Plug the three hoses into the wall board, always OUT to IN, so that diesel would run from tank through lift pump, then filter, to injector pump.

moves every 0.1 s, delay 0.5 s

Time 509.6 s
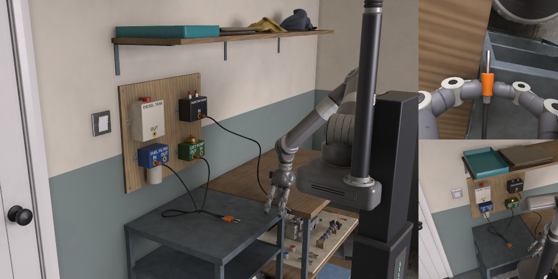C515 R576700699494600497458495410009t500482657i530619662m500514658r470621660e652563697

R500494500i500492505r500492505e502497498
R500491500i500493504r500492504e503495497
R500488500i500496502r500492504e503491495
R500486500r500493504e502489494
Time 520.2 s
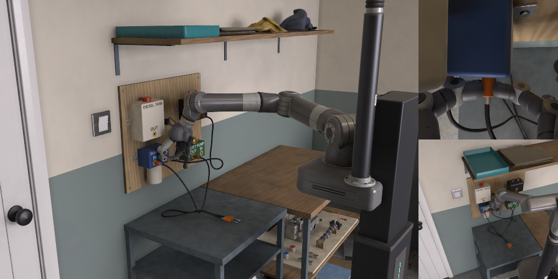C515 R454642684454589504557526578008t500483656i530598676m500514659r470595677e581587704

R503500498
hold
hold
R501499500
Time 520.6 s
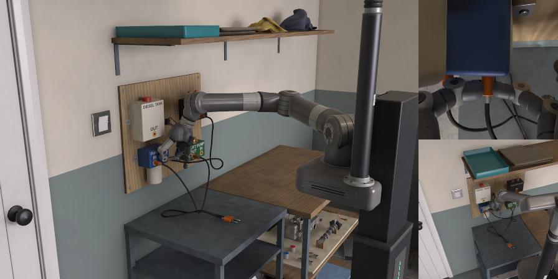C515 R454642684454589504557526578008t500483657i530598676m500514659r470595677e581586704

hold
hold
hold
R500500500
hold
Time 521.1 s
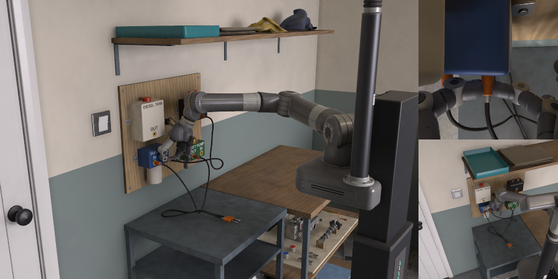C515 R454642684454589504557525578008t500483657i530598676m500514659r470595677e582586704

hold
hold
Rt500513492m500478486
Rt500504498m500493497
Rt500499500m500500501
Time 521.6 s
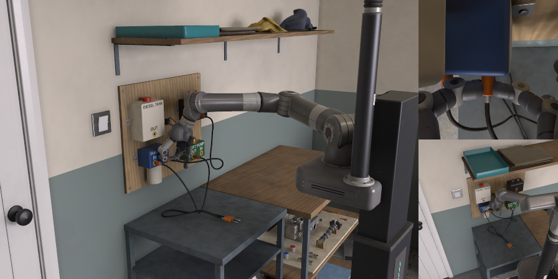C515 R454642684455589504557525578008t500483657i530598676m500514659r470595677e581586704

Rt500498500m500502500
R500500500t500497499m500502499
Rt500496499i500502499m500504499r500502499
Rt500495500i500514492m500506500r500516491
Ri500520487r500519489
Rt500499501i500519487m500503501r500519488
Ri500513490r500515489
R501499499i500509493r500511491
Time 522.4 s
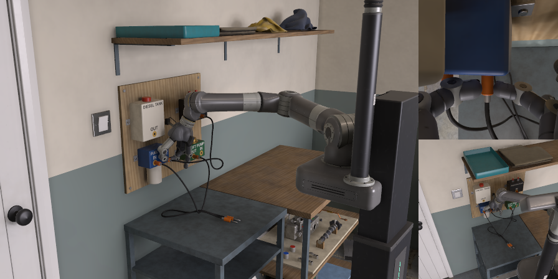C515 R454642684454589504557526578014t500479657i530598676m500517660r470595677e581586704

R506496497r500508494
R511493495i500503497m500499500
R515487493
R519481492i500501499e515487503
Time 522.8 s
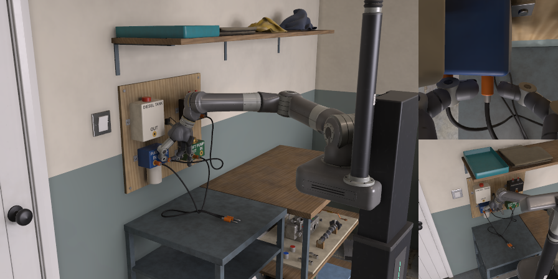C515 R454642684454589504557526578023t500476657i530617663m500522660r470614665e581586704

R523477490501503499500e514479501
R527477487501506498500i500503497e515471499
R530480485502510497500i500504496e513463495
R532485485503514496500e510457491
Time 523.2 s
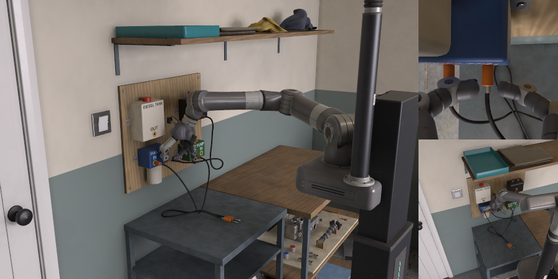C515 R457639682454589504557526578022t500476658i530623659m500522660r470625657e583585705

R533489484503517495500i500503497e507454487
R533491484502518494500e504453483
R532494485502519494500e500453479
R531497486502520494500e498455477
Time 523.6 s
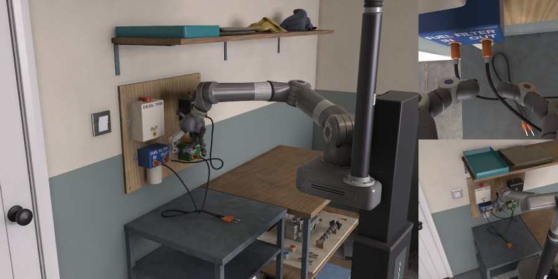C515 R470629676457589510565523573022t500476658i530621660m500521660r470624657e592571705

R530501487501521494500i500503497e495459475
R529505488501522494500e493464475
R528509490501523495500e490469475
R526512491500524495500i500503497e489474476
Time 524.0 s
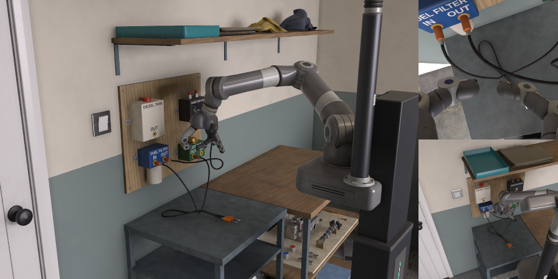C515 R485625670467591525583515553022t500476658i530620661m500521660r470624657e595551698

R524515492499523496500i500503497e488480479
R523518494499523496500i500506494e487485482
R522520495499523496500e486490486
R521521495498523497500e487495490
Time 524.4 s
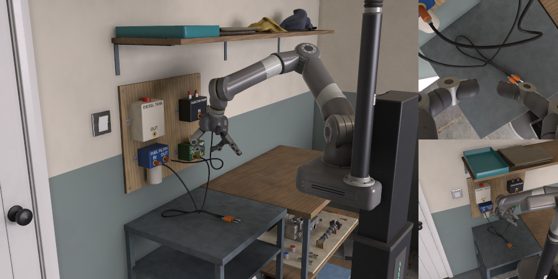C515 R499627665484592535597508523022t500476658i530619662m500521660r470624657e593535687

R520523496498523497500e488499494
R519525498498523497500e487502496
R516526499498523498500e488505499
R514527500498523499500e489508503
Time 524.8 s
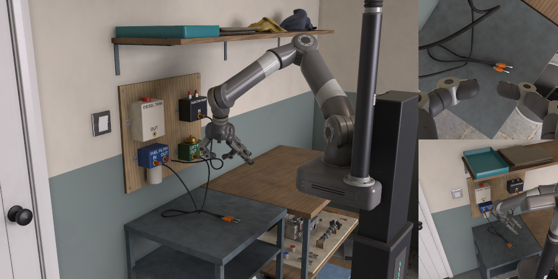C515 R508633663500593536600504491022t500476658i530618663m500521660r470624657e589529681

R512528502498522499500e489512506
R510530505497522499500e490515509
R505533507497521499500e490519512
R501535510498520500500e488523513
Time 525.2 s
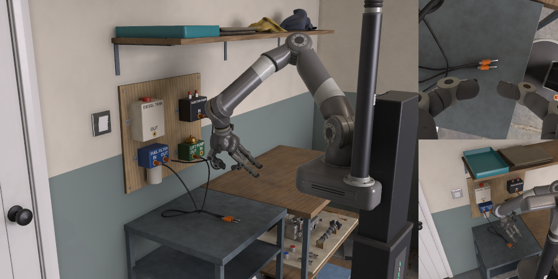C515 R518646661517594530588499452022t500476658i530619662m500521660r470624657e582529677

R497536512499519501500e489525514
R494536513499518501500e489527514
R493536512499518501500e489527512
R493536510499517501500e490526511
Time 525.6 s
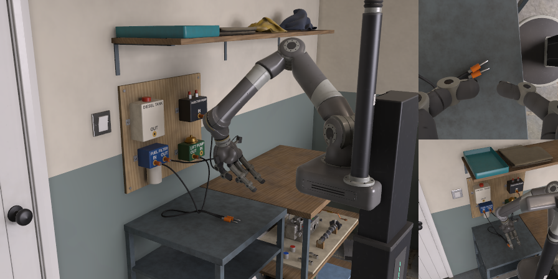C515 R523657662526594520569496428022t500476658i530619662m500521660r470624657e578533680

R495533507499515501500e492524509
R496528505500512501500e494520507
R498519503500509501500
R498512502500506501500
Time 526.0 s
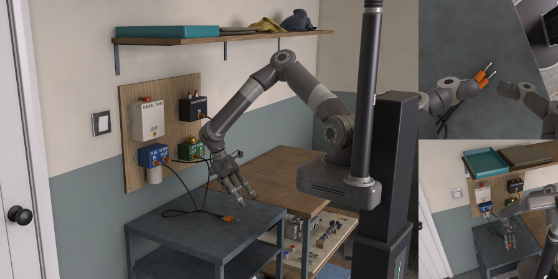C515 R521674667531595510545495411022t500476658i530619662m500521660r470624657e573544686

hold
R500501500
hold
hold
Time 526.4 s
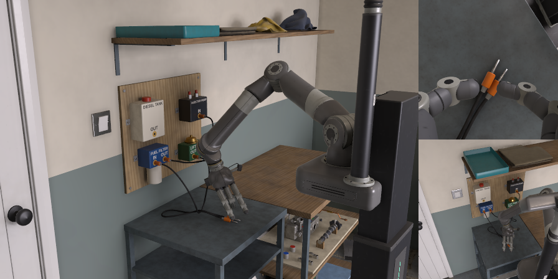C515 R519688670532595502524494403022t500476658i530619662m500521660r470624657e568556689

R505506499
R511513498
R516520497
R517524497
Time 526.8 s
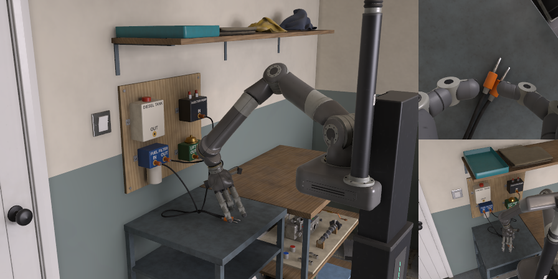C515 R519690670531595501521494402022t500476658i530619662m500521660r470624657e567558690

R512520498e500511505
R505512499e500509504
R501506503e501505503
R501502507501499500500e503501502
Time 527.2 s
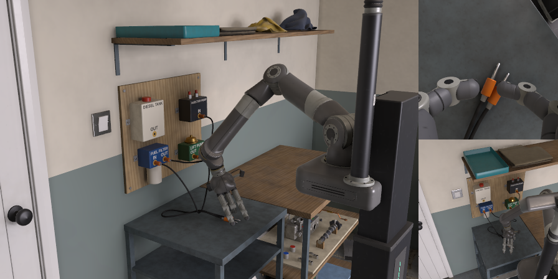C515 R522694670531595501521494402022t500476658i530619662m500521660r470624657e568559691

R501500512501497500500
R501500515500496500500t500499501
R500500518500496500500
R499500519500496500500
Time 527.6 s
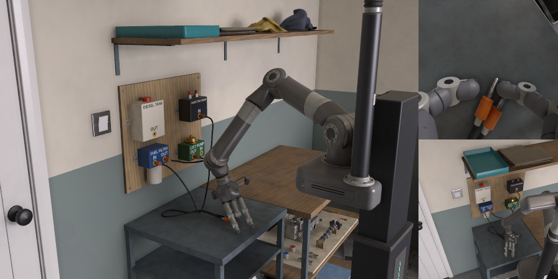C515 R526701669531595501521494402021t500477658i530619662m500521660r470624657e568563693

R497500519500496500500
R497500518500496500500
R497501516500497500500
R498500511500497500500e503504503
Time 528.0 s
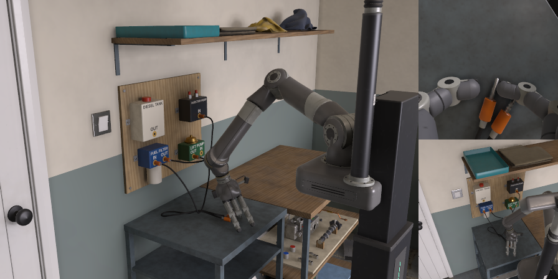C515 R526701676531595503526495404021t500477658i530619662m500521660r470624657e570564694

R499500501t500498501e501504502
R500501493e498500499
R501501492t500499500e498498498
Re498500499
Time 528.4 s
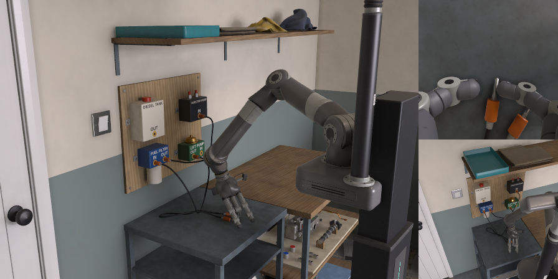C515 R525701683531595505531495405021t500477658i530619662m500521660r470624657e571565695

hold
R500500500
Rt500500501
hold
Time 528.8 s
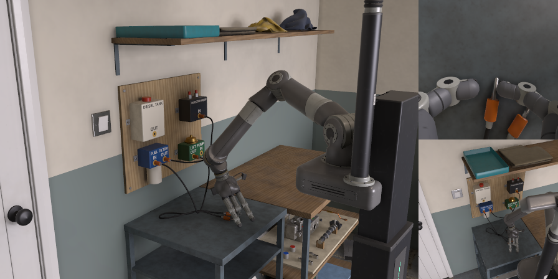C515 R525701683531595506533495406022t500476658i530619662m500521660r470624657e572566696

hold
hold
hold
hold
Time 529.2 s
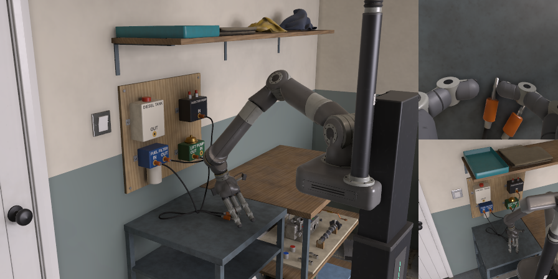C515 R525701683531595506533495406022t500476658i530619662m500521660r470624657e571565696

R501501500500503500500t500505500m500495500
R502501501500507500500
R503502501500509500500m500495500
R503502501500509500500t500503500m500495500
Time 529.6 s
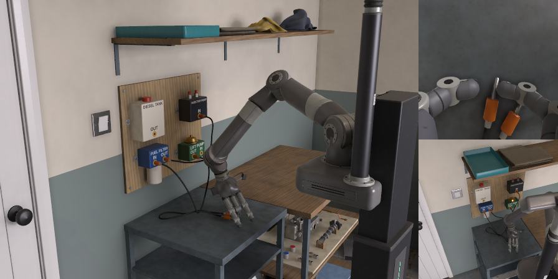C515 R525701683531595505533495406022t500476658i530619662m500521660r470624657e571565696

Rt500503501m500495500
R501501500500502500500m500495500
Rt500503501m500495500
Rt500503501m500495500
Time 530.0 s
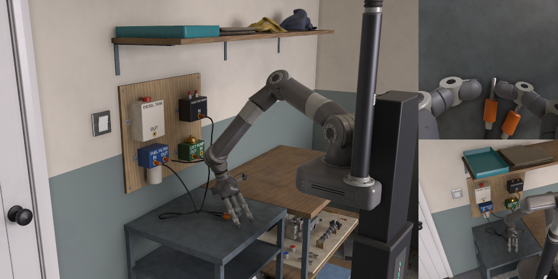C515 R525701683531595504526495404014t500480658i530619662m500517660r470624657e572565696

R500498499t500504500m500495499
R500495499t500504500
R500489499t500505500m500498500e505494500
R500484497t500501499i500505495m500496498
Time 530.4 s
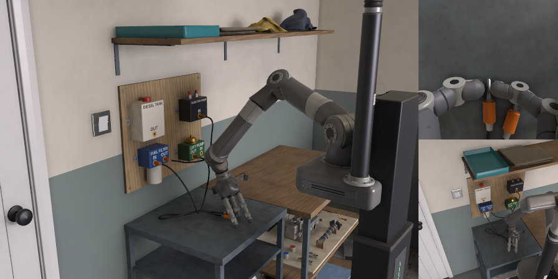C515 R526701683531595502520495402005t500483658i530619662m500512660r470624657e572565696

R499481494499503500500t500504496i500502498m500491494r500497503
R498481493500505500500t500506495i500498501m500486491r500493506
R498488495t500507495i500495504m500486491r500491507
Rt500508495i500495504r500490508
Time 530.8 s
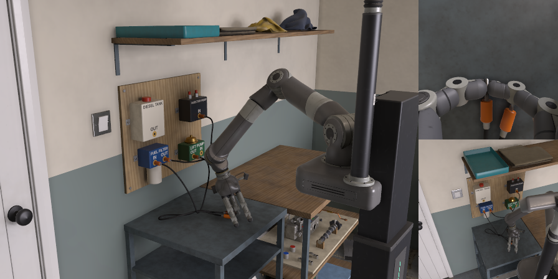C515 R526700683531595502520495402000t500486658i530619662m500509661r470624657e572564695

Ri500497502r500493505
Ri500497502r500497502
Rr500498501
R500500498500502500500i500497502r500496502
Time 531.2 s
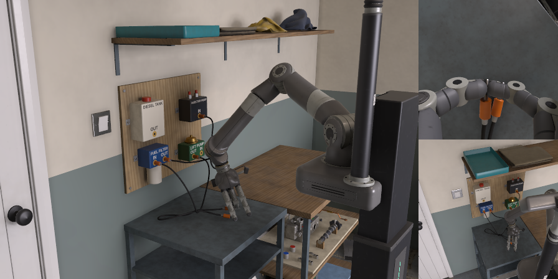C515 R525692681530595500515496401000t500486658i530615665m500508660r470619662e574558694

R499498495499504500500i500497502r500496503
R498496490499507500500r500494503
R497495484500512500500e497496497
R495494478500515499500r500501499e495496496
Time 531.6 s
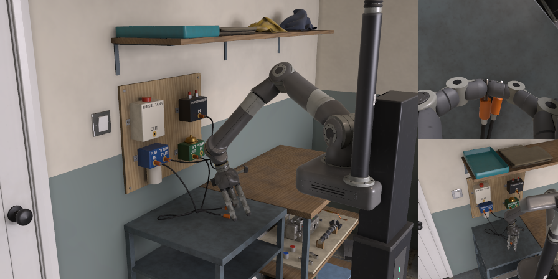C515 R525692680531595500515495401000t500486658i530609669m500508660r470609669e574557694

R493495473499518499500
R492496472498519500500
R491498471498520500500
R489500471499520500500
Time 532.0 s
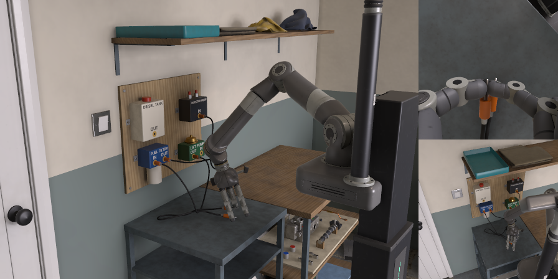C515 R525691677531595497506495400000t500486658i530607671m500508660r470604673e574557693

R486502473499520501500
R485504474498520501500e494503498
R485506476498519501500e494506499
R484508478498518501500e492506498
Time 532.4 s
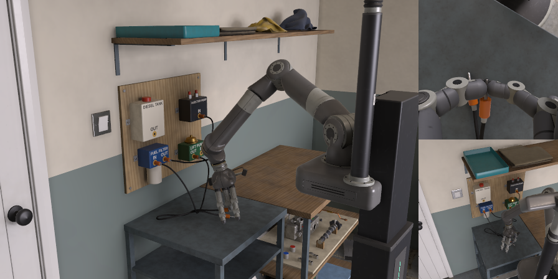C515 R521689665529595487479493403000t500486658i530606671m500508660r470602674e571554691

R484512479498518501500e491507498
R486515483499516501500e490509498
R490517489499511501500
R494516494499506501500
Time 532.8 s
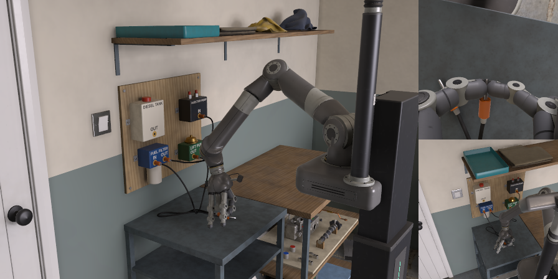C515 R515690653523595478450492414000t500486658i530606671m500508660r470603674e567554688

R498511497500503501500
R499505500
R500502500
R500502500
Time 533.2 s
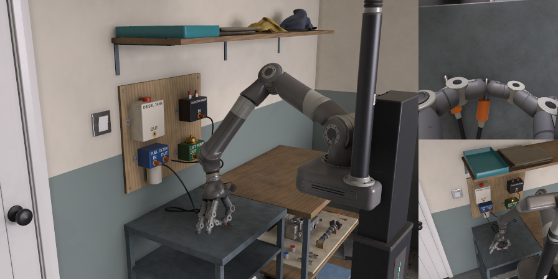C515 R509696644516594471430490430000t500486659i530606671m500508660r470603674e562557686

hold
hold
R500500500500500500500
hold
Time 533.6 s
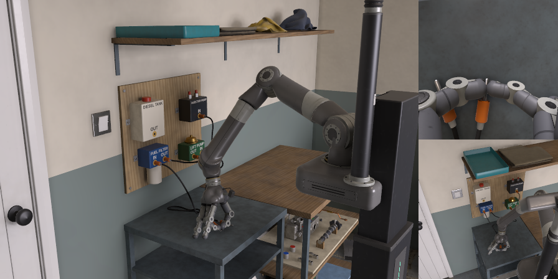C515 R508700643513594470427489433000t500486659i530606671m500508660r470604673e560561686

hold
hold
Rt500506496m500491495r500502499
Rt500501499m500498499r500501500
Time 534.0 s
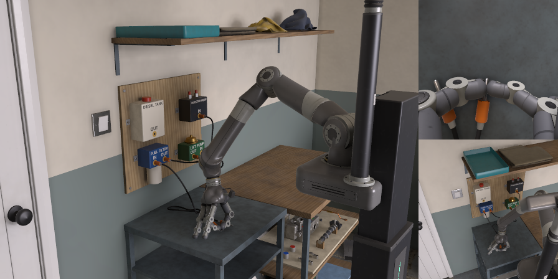C515 R507700643513594470427488433000t500486659i530606671m500508660r470604673e560561687

R502500501t500499500m500501500
R503498502t500497500m500503500r500498501
R504496504t500496500m500504500r500499501
R504494504t500494500i500502498m500507500r500501499
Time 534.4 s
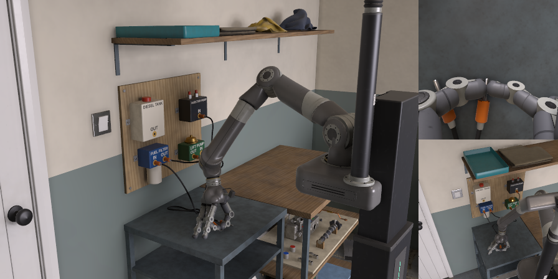C515 R507700643512594470427488433000t500486659i530606671m500508660r470604673e561561687

R503494503500499500500t500491500i500510493m500511500r500512492
R502494503500497499500t500494500i500511492m500510500r500516489
R502491506500493499500i500512491r500516488
R502489510501489499500t500499499r500510492
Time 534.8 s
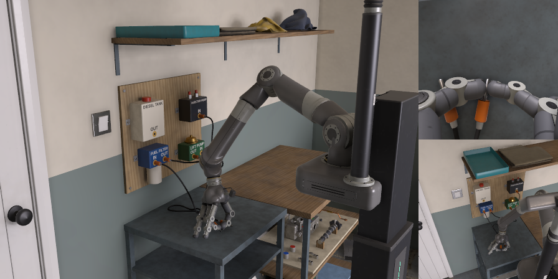C515 R508699644513594470427488433001t500484658i530606671m500509660r470604673e561560687

R501489515501486499500i500509492r500505496
R500490518501483499500i500508493r500504496
R498492520501482499500i500505496
R498494521502482499500i500505496
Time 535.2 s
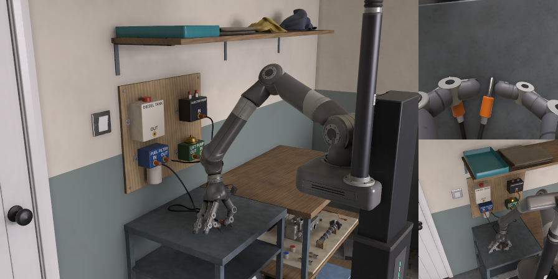C515 R510696645514594470429489430020t500477658i530615665m500520660r470616665e563558687

R497496520502483499500e498505501
R497497518501485499500r500501499
R498498514501489500500
R498499509501493500500
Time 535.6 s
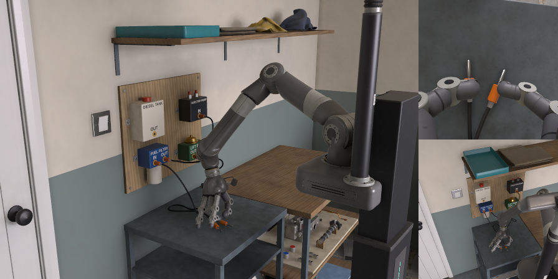C515 R510692652521595476447490416022t500477657i530621660m500522660r470622659e564557688

R499500504
hold
hold
hold
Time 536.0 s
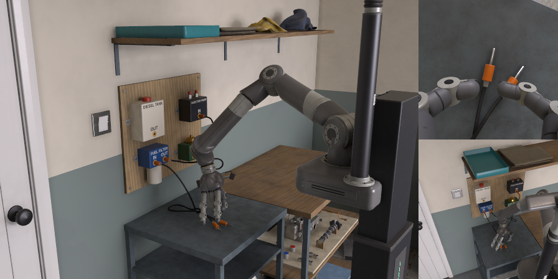C515 R509690661527595483469492405022t500477657i530623658m500522660r470624657e563559688

R501504498500503499500
R503510496500506498500
R505517493500509497500
R506521492499511497500
R505518495499507498500
